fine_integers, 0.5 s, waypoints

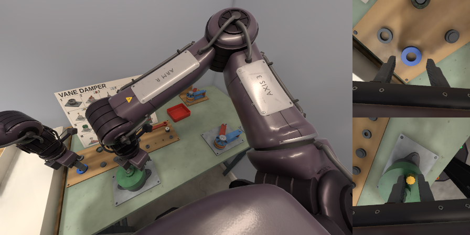R 350 19 117, 0 0 -100, -82 -57 0, 24. L 503 272 44, 0 -1 -100, -70 -72 0, 57. Base. Camera 128 -33 572, 62 -30 -72, -44 -90 0
35002,1899,11736,27813,-14522,21,2368,50333,27195,4420,29047,-11821,9,5702,0,0,0

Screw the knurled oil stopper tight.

35063,1877,11285,27822,-14508,20,0,50326,27195,4416,29051,-11825,2,5702,11,-8,-1
